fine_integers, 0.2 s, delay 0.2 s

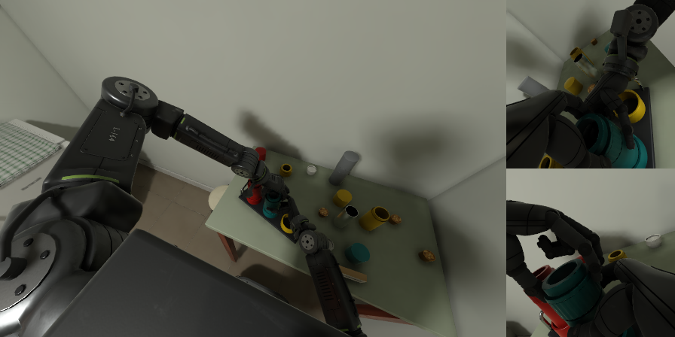R 431 79 90, 6 94 -35, 100 -7 0, 51, tips 13 6 104, 20 69 105, 5 70 105, -9 36 47, -18 35 43. L 427 80 133, -1 0 -100, -38 92 1, 52, tips 11 -8 105, 20 -72 105, 5 -73 105, -8 -34 50, -18 -33 45. Base. Head 23 52. Camera 122 31 678, 57 24 -78, 39 -92 0
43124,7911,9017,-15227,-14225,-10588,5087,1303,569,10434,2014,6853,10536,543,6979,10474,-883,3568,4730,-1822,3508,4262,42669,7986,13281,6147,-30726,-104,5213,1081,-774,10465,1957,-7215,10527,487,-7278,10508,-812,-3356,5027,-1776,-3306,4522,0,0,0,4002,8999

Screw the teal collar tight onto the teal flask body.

43206,7865,9035,-15217,-14223,-10583,3603,1559,3835,9749,1897,5307,10320,569,5547,10128,-902,3592,4726,-1790,3510,4256,43106,8082,13359,74,-31423,-40,3747,1476,-2977,10165,1887,-6025,10457,512,-5915,10327,-811,-3457,4757,-1784,-3406,4358,-2,-1,1,3999,8998
